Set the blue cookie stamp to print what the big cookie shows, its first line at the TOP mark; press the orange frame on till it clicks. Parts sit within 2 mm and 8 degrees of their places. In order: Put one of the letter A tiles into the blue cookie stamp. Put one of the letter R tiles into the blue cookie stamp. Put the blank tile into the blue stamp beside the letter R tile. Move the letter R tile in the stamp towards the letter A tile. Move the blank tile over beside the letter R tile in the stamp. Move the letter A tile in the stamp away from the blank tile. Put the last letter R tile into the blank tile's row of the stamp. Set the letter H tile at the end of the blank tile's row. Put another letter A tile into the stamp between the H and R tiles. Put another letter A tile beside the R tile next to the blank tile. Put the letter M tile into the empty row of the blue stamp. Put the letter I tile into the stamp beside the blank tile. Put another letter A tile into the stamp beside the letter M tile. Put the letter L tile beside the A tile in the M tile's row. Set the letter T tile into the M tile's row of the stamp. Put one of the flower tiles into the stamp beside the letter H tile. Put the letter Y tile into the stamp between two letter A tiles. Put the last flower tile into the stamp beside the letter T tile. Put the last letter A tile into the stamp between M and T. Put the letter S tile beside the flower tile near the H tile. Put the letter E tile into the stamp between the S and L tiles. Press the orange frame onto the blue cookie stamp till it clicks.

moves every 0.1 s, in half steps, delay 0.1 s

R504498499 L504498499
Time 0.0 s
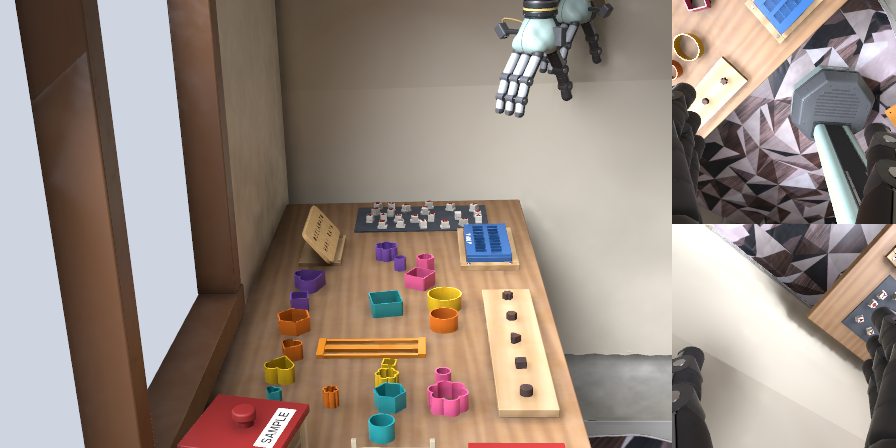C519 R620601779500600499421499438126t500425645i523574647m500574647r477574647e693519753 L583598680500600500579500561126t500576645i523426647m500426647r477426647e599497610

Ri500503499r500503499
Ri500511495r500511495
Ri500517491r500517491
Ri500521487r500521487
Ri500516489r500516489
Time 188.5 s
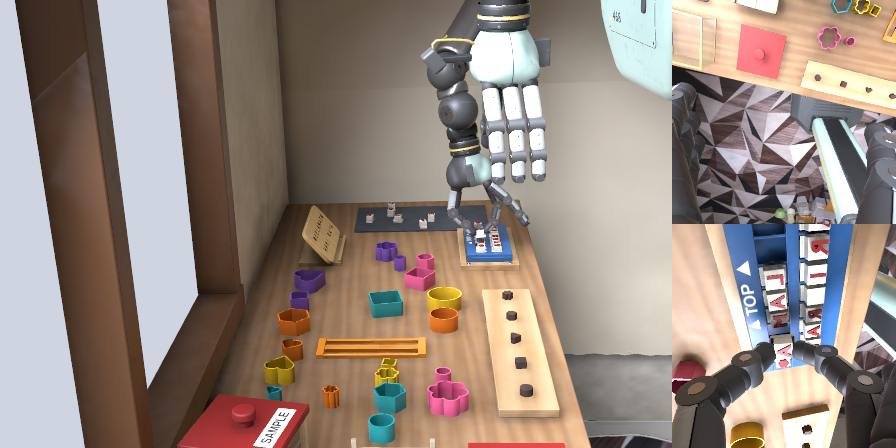C519 R559667702516597482598483494011t500485644i523589640m500513646r477587640e580549764 L543580531500600500492500600126t500576645i523426647m500426647r477426647e610479506

R500516500
R502508501
R502504501500500500500
hold
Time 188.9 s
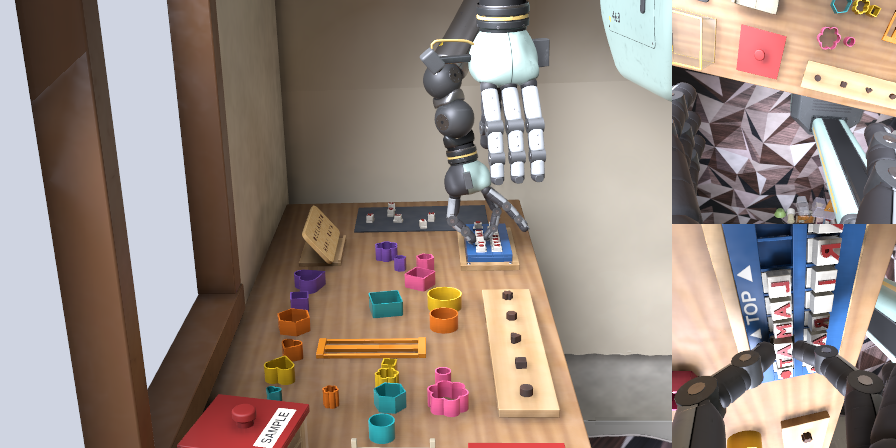C519 R559670702518597481598481496011t500485644i523589640m500513646r477587640e577550762 L543580531500600500492500600126t500576645i523426647m500426647r477426647e610479506

R498500504
R498500504502500501500
R500500500507500504500
R504502497517498506500
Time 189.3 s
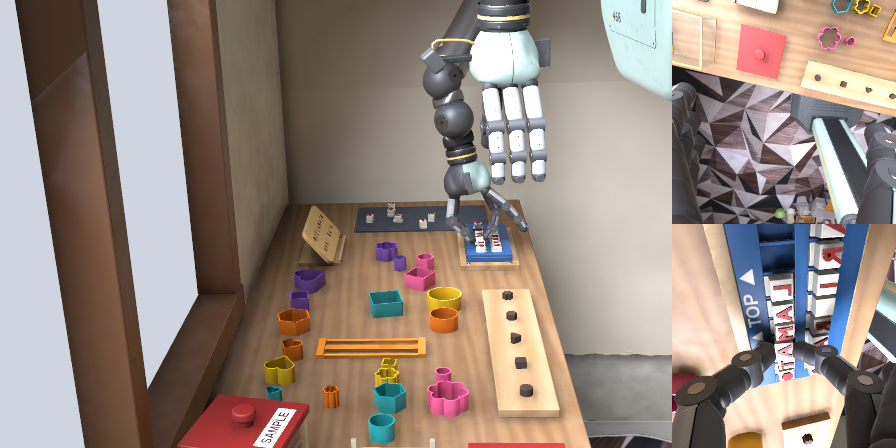C519 R558670703518597482598481495011t500485644i523589640m500514646r477587640e577551762 L543580531500600500492500600126t500576645i523426647m500426647r477426647e610479506

R505502494524498510500
R503502495522500509500t500501500m500497499
Rt500499500m500499500
Rm500501500
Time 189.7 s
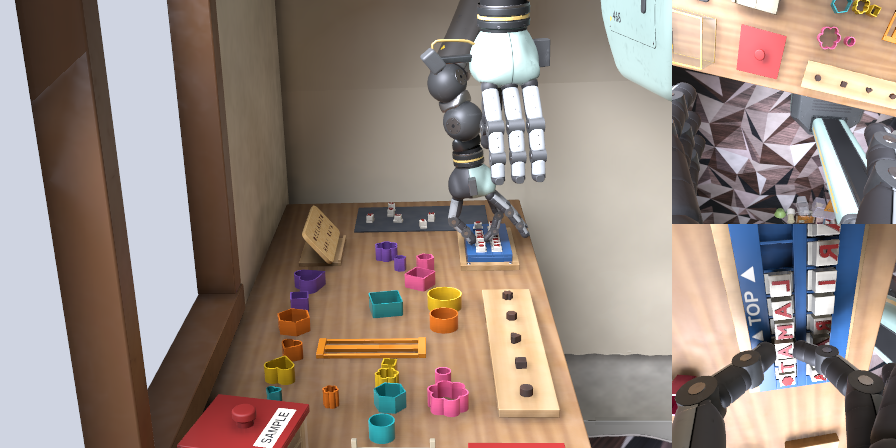C519 R559671702513599496599487494011t500485644i523589640m500514646r477587640e572552759 L543580531500600500492500600126t500576645i523426647m500426647r477426647e610479506

hold
Rt500498500m500501499
Rt500497500
Rt500496501m500501500
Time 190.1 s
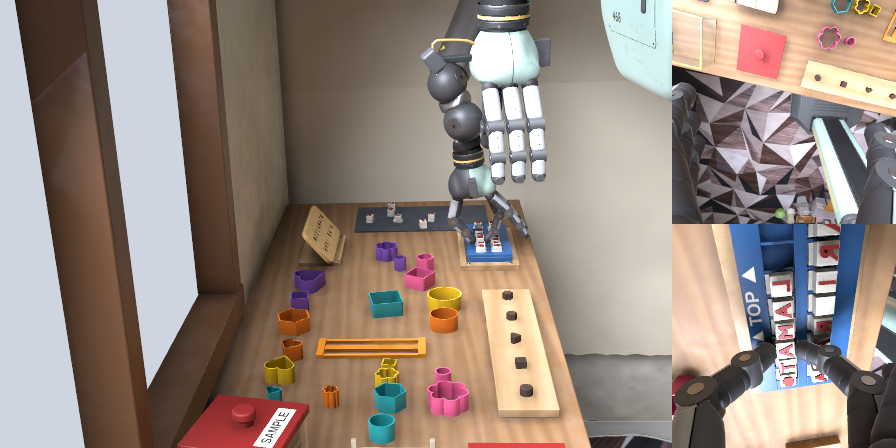C519 R559671702512599497599488494013t500485644i523589640m500516646r477587640e571552758 L543580531500600500492500600126t500576645i523426647m500426647r477426647e610479506

Rt500496501
R500498500t500496501
Rt500496501
R500496500
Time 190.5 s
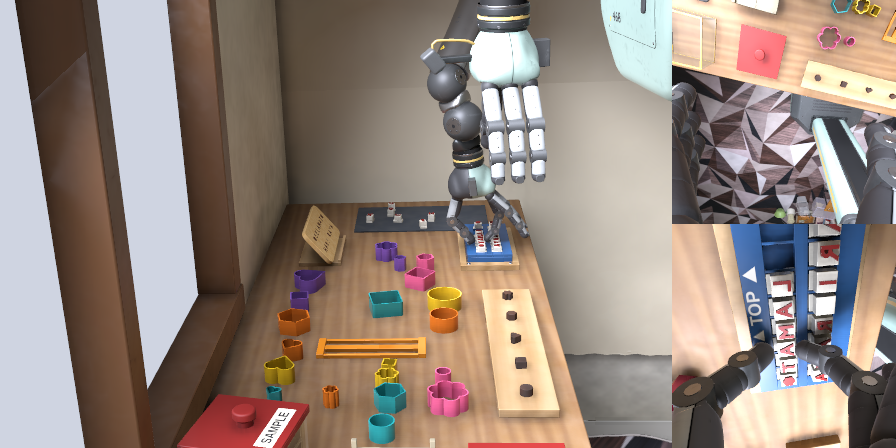C519 R558671702512599497599488494016t500483644i523589640m500517646r477587640e571552758 L543580531500600500492500600126t500576645i523426647m500426647r477426647e610479506

R500494500
R501492498t500499500i500504497m500501500r500504497
Ri500509494r500510494
R503498499i500511492r500511493
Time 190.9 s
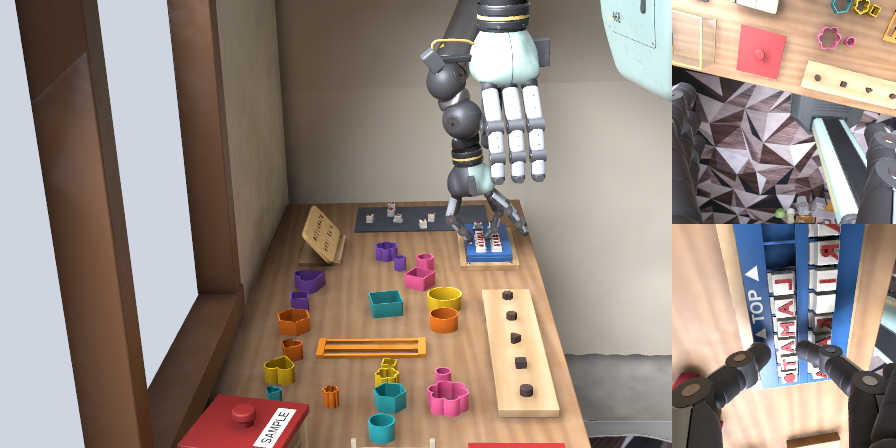C519 R558670702512599497599488494019t500480644i523589639m500517646r477588640e571552758 L543580531500600500492500600126t500576645i523426647m500426647r477426647e610479506

Ri500509493m500501500r500509493
Ri500505495r500505495
R502492501i500503497r500504496
R502478501i500503497r500504496
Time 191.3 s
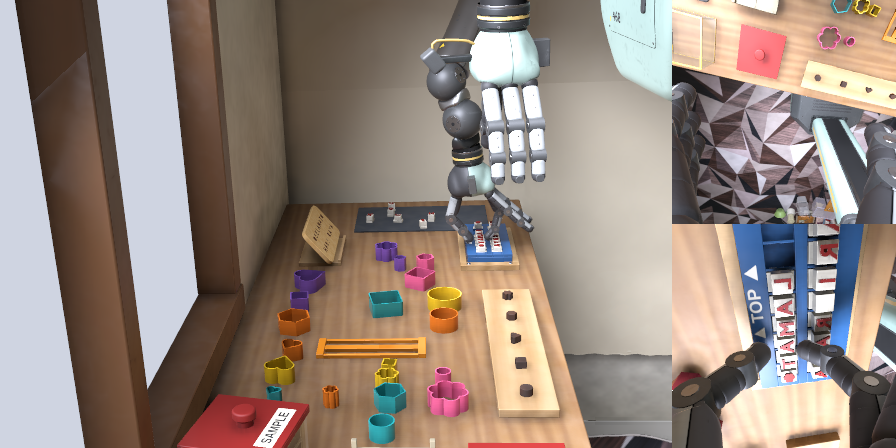C519 R558670702512599497599487494020t500480644i523600632m500518646r477598634e572552759 L543580531500600500492500600126t500576645i523426647m500426647r477426647e610479506

R495474511502508501500
R486484529501526503500
R473494554501548503500
R460498579501568503500
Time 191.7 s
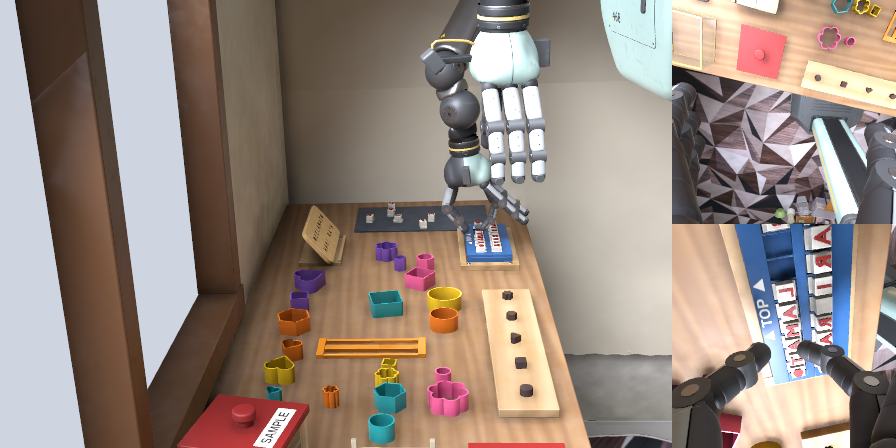C519 R556666707511599496597489480020t500480644i523600632m500518646r477598634e575550761 L543580531500600500492500600126t500576645i523426647m500426647r477426647e610479506

R454500591503580504500i500504496r500504496
R452500595504582504500
R452498595505582503500e529484514
R453498593504582502500
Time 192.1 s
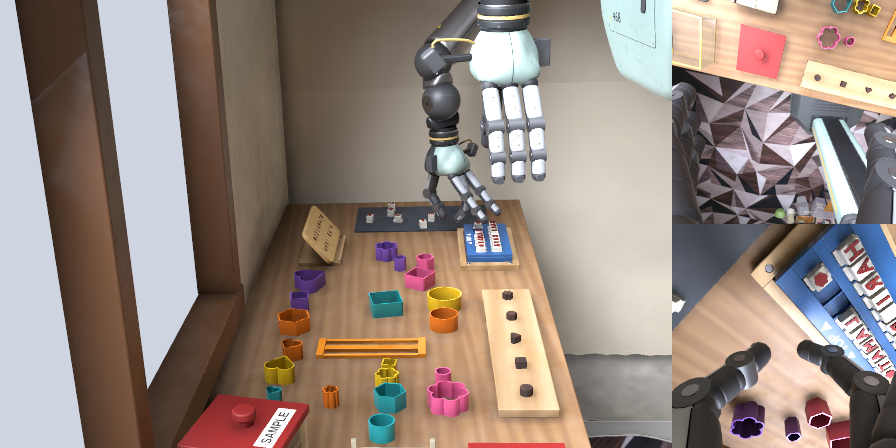C519 R547666724506600493574491434020t500480644i523600632m500518646r477597634e586547767 L543579531500600500492500600126t500576645i523426647m500426647r477426647e610479506

R454500587504578502500
R463508573504564502500r500504497
R473516554504548502500
R484524532502530501500
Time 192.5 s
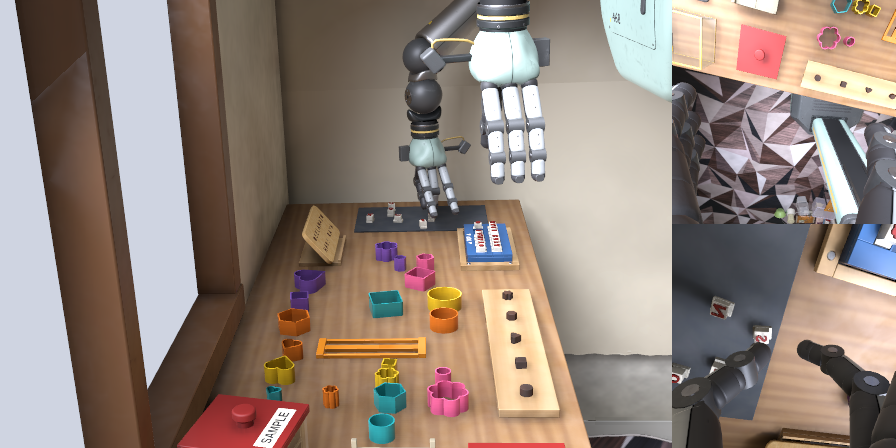C519 R536667744501600494523494403020t500480644i523600632m500518646r477598633e589546768 L543579531500600500492500600126t500576645i523426647m500426647r477426647e610480506

R492522516502516501500r500504496
hold
R503500499r500504497
Rr500503498
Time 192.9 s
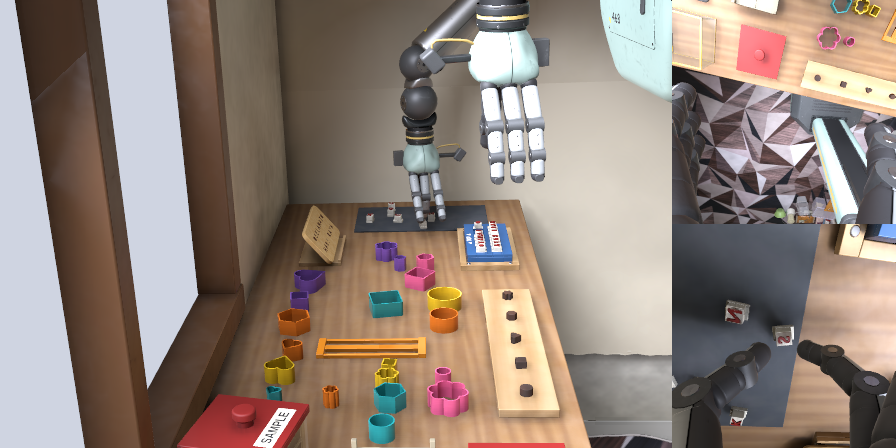C519 R534671748500600494512494401020t500480644i523600632m500518646r477599632e587548767 L543580531500600500492500600126t500576645i523426647m500426647r477426647e610480506

R503498499r500503497
hold
R501500498r500502498
R501510498
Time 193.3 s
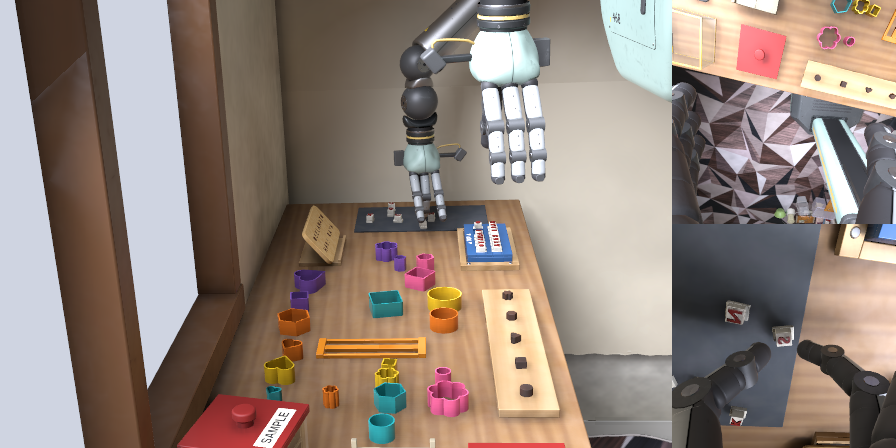C519 R534671748500600495512495401020t500480644i523600632m500518646r477600631e587548767 L543580531500600500492500600126t500576645i523426647m500426647r477426647e610480506

R503522499501502498500
R503520499
R501514498i500503497m500499500r500502498
R503506499t500503500m500496500
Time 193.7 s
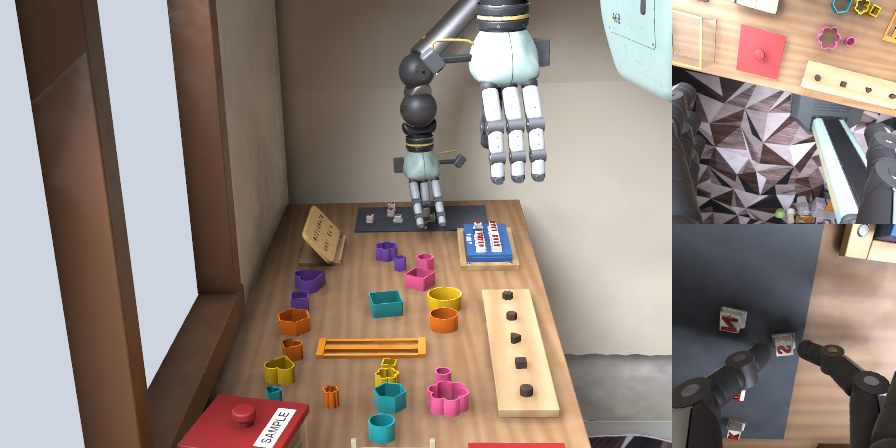C519 R534675748501600495511495401020t500480644i523600632m500518646r477601631e585549766 L543580531500600500492500600126t500576645i523426647m500426647r477426647e610480506

R503502499
Rt500503500m500496500
Rt500503500m500497500
Rt500500501i500503497m500499499r500502498
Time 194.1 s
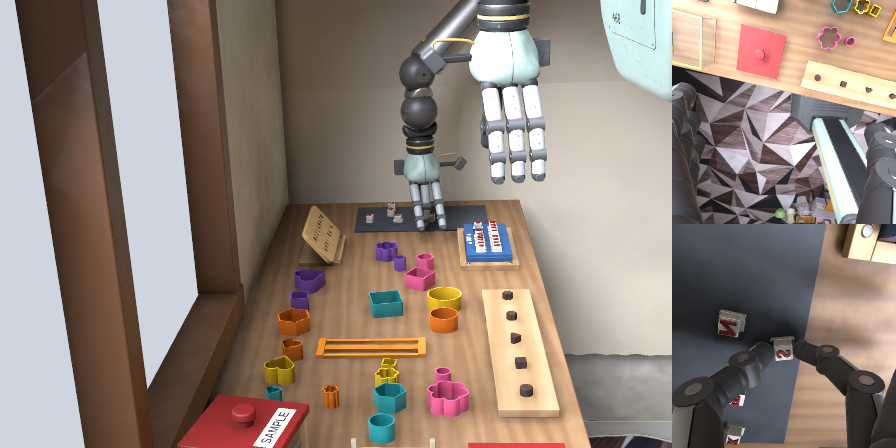C519 R534676748501600495511495401014t500483644i523599632m500514646r477600631e584550765 L543580531500600500492500600126t500576645i523426647m500426647r477426647e610480506

Rt500503499i500501499m500494498r500500499
Ri500499501r500498502
Ri500498502r500497503
Rt500503499i500497502r500497502
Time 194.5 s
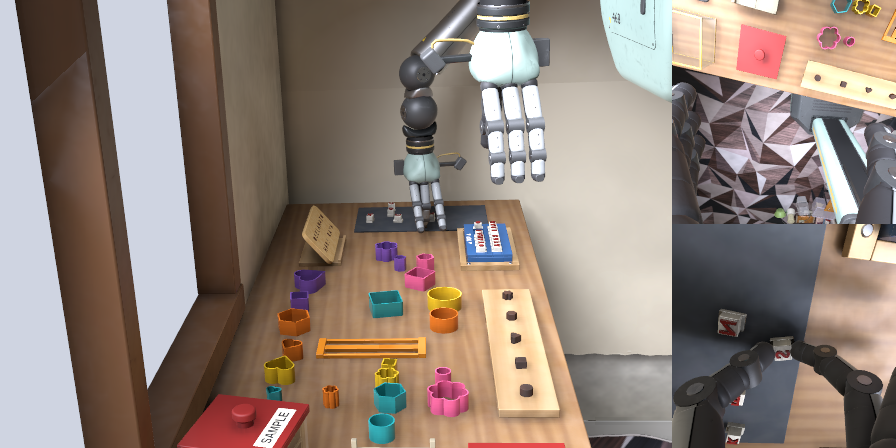C519 R534676748501600495511495401011t500484644i523598634m500512646r477598634e584550765 L543580531500600500492500600126t500576645i523426647m500426647r477426647e610480506

hold
Ri500498501r500497502
Ri500496503r500495503
R501494498i500495504r500495504
R501486498
R502476501i500499500r500497502
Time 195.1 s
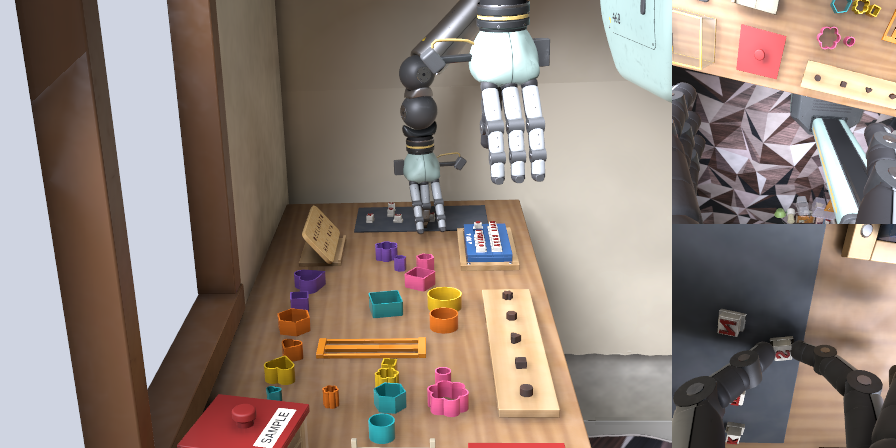C519 R534676748501600495511495401011t500484644i523592638m500512646r477591638e584550765 L543580531500600500492500600126t500576645i523426647m500426647r477426647e610480506

R503466499499502502500i500503498r500502498
R512454490501514503500i500503498
R521450481503532504500t500504499i500499500r500500499
R530462472506552505500i500501500r500497502
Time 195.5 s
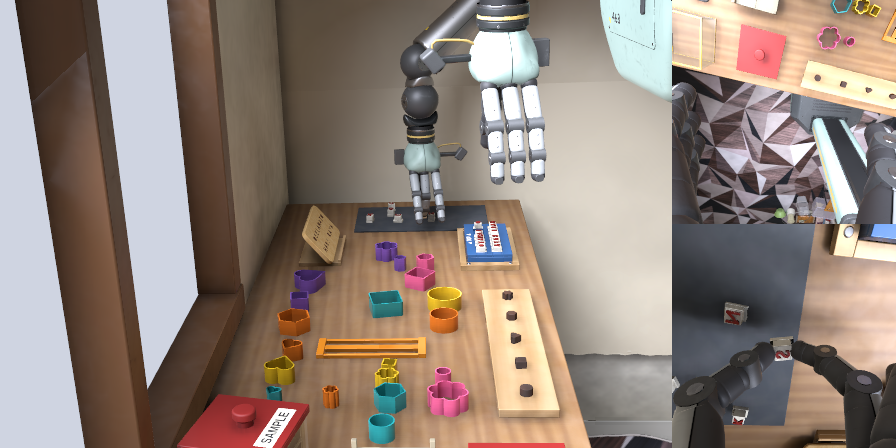C519 R534670747500600495510495401011t500484644i523592638m500512646r477590639e589547768 L543580531500600500492500600126t500576645i523426647m500426647r477426647e610480506

R535480466508564506500i500500499r500495503
R540492462510570507500i500497501
R540498462510572507500
R540500462509574505500i500496503
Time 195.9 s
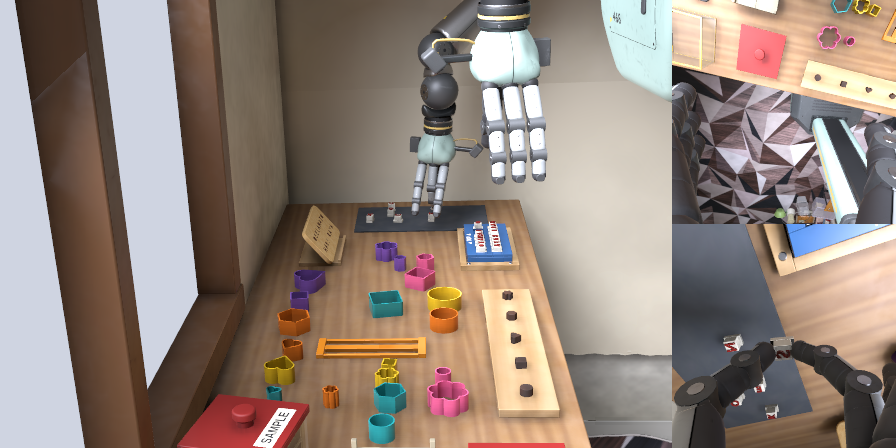C519 R542664740494600502463500407011t500484644i523591638m500513646r477587640e596545770 L543579531500600500492500600126t500576645i523426647m500426647r477426647e610480506

R537498463510572503500e471504492
R537498463511572501500e456508485
R537498463512572499500e450512484
R540500462511574496500e441518475
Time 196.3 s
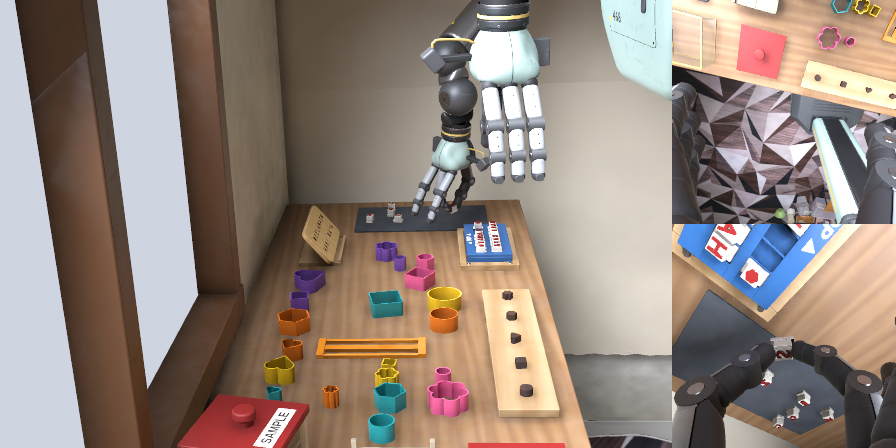C519 R550663732496599513420505440011t500484644i523587641m500513646r477586641e591546768 L543579531500600500492500600126t500576645i523426647m500426647r477426647e610479506

R536500464511572496500
R531502471509562496500
R526504475506550496500
R518506482505536498500
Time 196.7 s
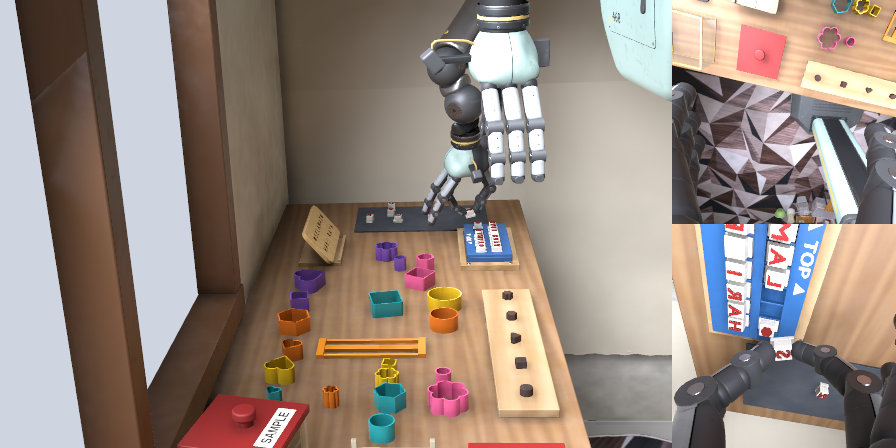C519 R557664726506598519402510482011t500484644i523587641m500513646r477586641e580550764 L543580531500600500492500600126t500576645i523426647m500426647r477426647e610479506

R512510490504520497500
R506506496501510498500
R503502499
hold
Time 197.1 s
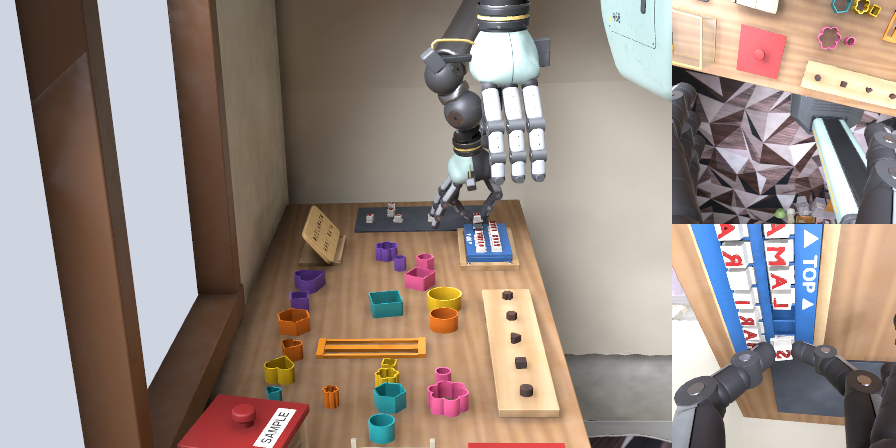C519 R560666722513597520401512506011t500484644i523587641m500513646r477586641e576552761 L543580531500600500492500600126t500576645i523426647m500426647r477426647e610479506

hold
R504500500496498504500
R506504501494498508500
R505512503496498507500
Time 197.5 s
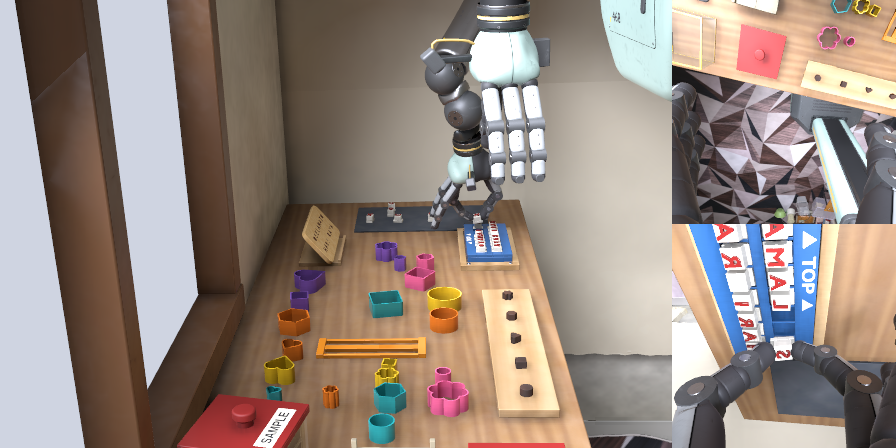C519 R560666722512597519401511506011t500484644i523587641m500513646r477586641e578552762 L543580531500600500492500600126t500576645i523426647m500426647r477426647e610479506

R504518502
R500516500
R498510499
R501504498
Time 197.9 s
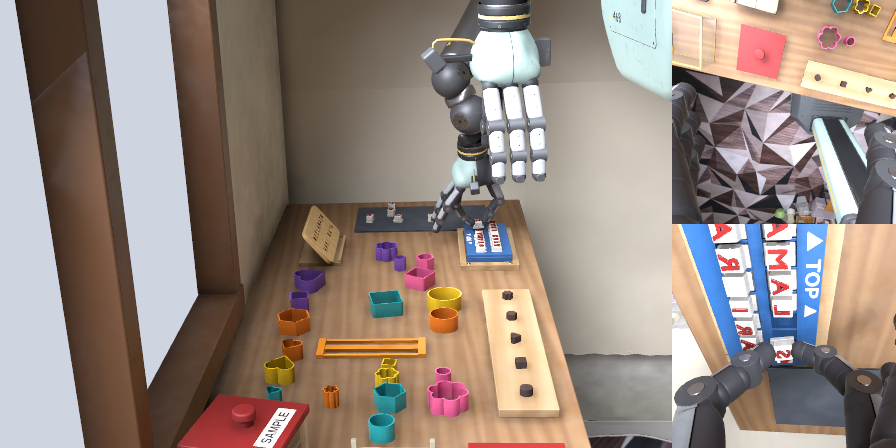C519 R561669723509598518400508505011t500484644i523587641m500513646r477586641e579553763 L543580531500600500492500600126t500576645i523426647m500426647r477426647e610479506

hold
R502500496
R497500496
R498502499493502501500
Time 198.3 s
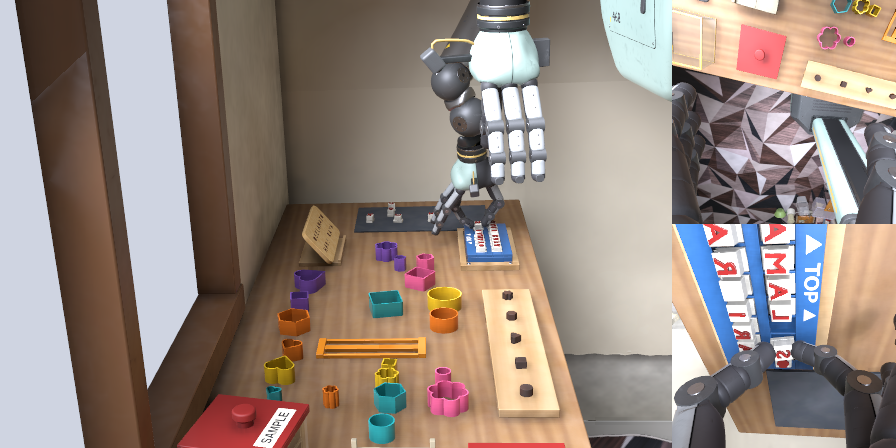C519 R560670723509598518400508505011t500484644i523587641m500513646r477586641e579553762 L543580531500600500492500600126t500576645i523426647m500426647r477426647e610479506

R502502501486504502500
R504502506477504502500
R503502508472504502500t500503499m500497499
R502500505479504501500t500501500m500499500
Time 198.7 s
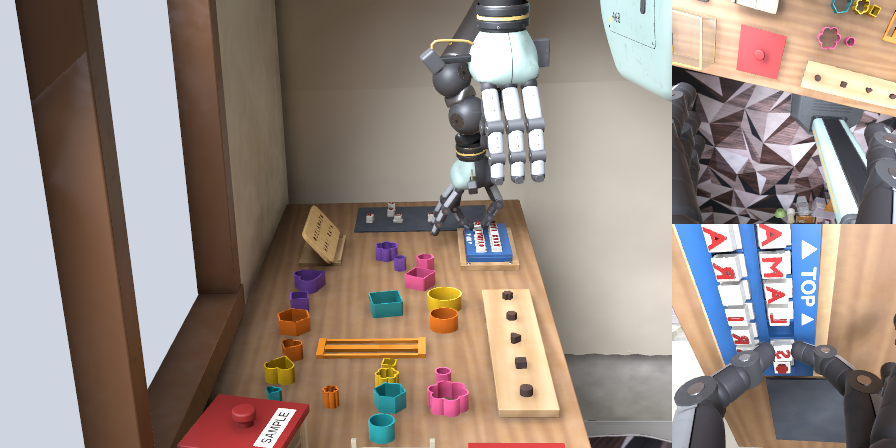C519 R560671722508599507401508506011t500484644i523587641m500513646r477586641e585551766 L543580531500600500492500600126t500576645i523426647m500426647r477426647e610479506

Rt500499500m500501500
hold
Rt500499500m500501500
Rt500499500m500502500
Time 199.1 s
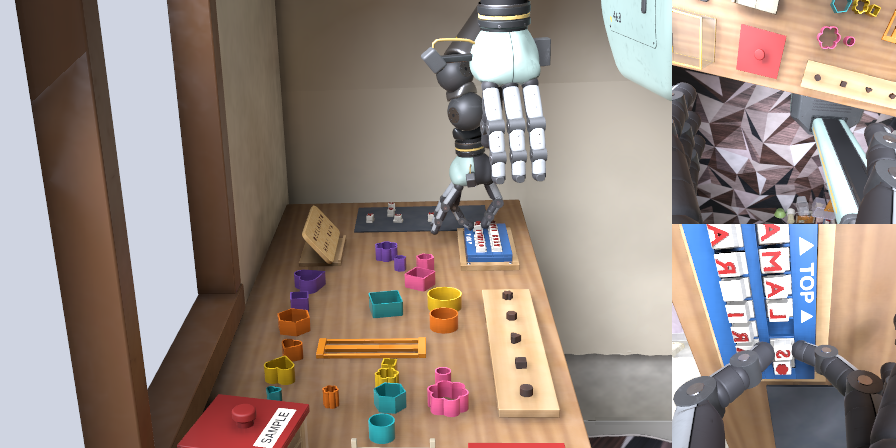C519 R560671723508600498401508507013t500483645i523587641m500514646r477586641e590550768 L543580531500600500492500600126t500576645i523426647m500426647r477426647e610479506

Rt500498500m500503500
Rt500498500m500503500
hold
Rt500498500
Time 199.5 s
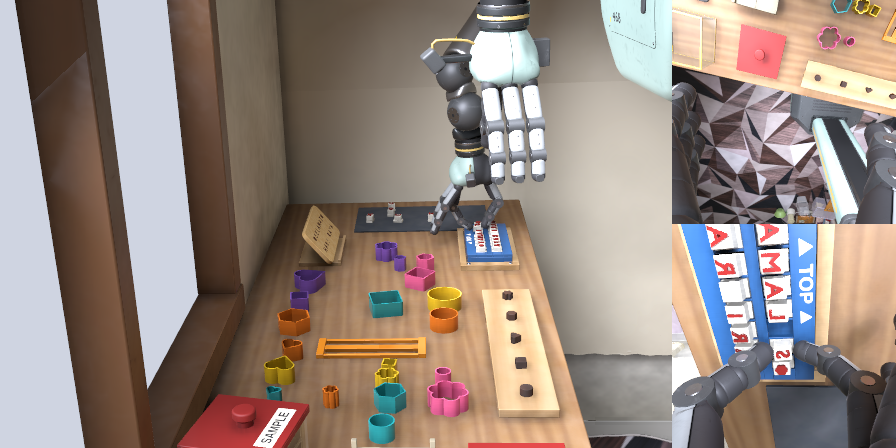C519 R560671723508600498401508507016t500482644i523587641m500515646r477586641e590550768 L543580531500600500492500600126t500576645i523426647m500426647r477426647e610479506

hold
R500498500t500498500
Rt500498500
R500494500t500498500
